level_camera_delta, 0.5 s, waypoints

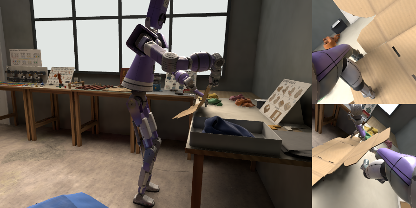R 379 174 1359, 1 100 0, 26 0 97, 0, tips 31 78 95, 27 143 98, 6 40 64, -10 37 59. L 387 352 1741, 3 100 -1, -96 3 27, 89, tips 14 6 124, 24 -98 125, 7 -98 125, -10 -40 66. Base. Camera 1165, 0 20 98, 100 -2 0

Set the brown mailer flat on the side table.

R385545533488480503501t500501501i500506492m500500500r500500500 L498507501500500503496t501496500i500500500m500500502r499499500 B500500500
